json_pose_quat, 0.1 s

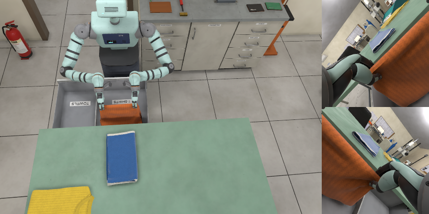R 586 -114 844, 27 0 -96, 96 1 27, 4, tips 13 35 103, 18 51 105, 4 51 105. L 586 106 845, 28 0 -96, -96 0 -28, 3, tips 14 -34 103, 17 -50 105, 2 -50 104. Base. Camera 1406 131 2289, -48 10 -87, 9 99 6
{"right": {"position": [0.586, -0.114, 0.844], "rotation": [0.097, 0.698, 0.703, 0.098], "gripper": 0.004, "thumb": [0.013, 0.035, 0.103], "index": [0.018, 0.051, 0.105], "middle": [0.004, 0.051, 0.105]}, "left": {"position": [0.586, 0.106, 0.845], "rotation": [0.098, -0.701, 0.700, -0.100], "gripper": 0.003, "thumb": [0.014, -0.034, 0.103], "index": [0.017, -0.050, 0.105], "middle": [0.002, -0.050, 0.104]}, "base": [0.000, 0.000, 0.000]}

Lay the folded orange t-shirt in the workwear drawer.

{"right": {"position": [0.567, -0.114, 0.828], "rotation": [0.087, 0.699, 0.704, 0.089], "gripper": 0.000, "thumb": [0.018, 0.066, 0.083], "index": [0.016, 0.026, 0.093], "middle": [0.004, 0.038, 0.099]}, "left": {"position": [0.568, 0.106, 0.829], "rotation": [0.088, -0.702, 0.701, -0.090], "gripper": 0.000, "thumb": [0.018, -0.067, 0.083], "index": [0.016, -0.026, 0.092], "middle": [0.004, -0.038, 0.098]}}
